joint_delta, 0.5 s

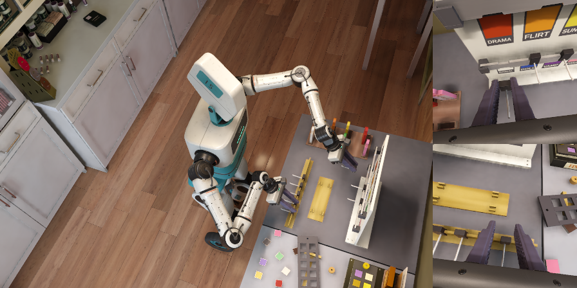R joints 52 42 -78 134 20 -94 83, 443 -139 90, 63 0 -77, -1 -100 0, 36. L joints 103 20 -109 85 67 -62 73, 661 84 206, 62 -1 -79, -1 -100 0, 21. Torso joints 383. Base. Camera 590 -928 1897, -29 47 -83, 93 35 -13

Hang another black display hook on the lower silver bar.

R470521479530459499518500 L472431517307555536371494 T501 B500500500
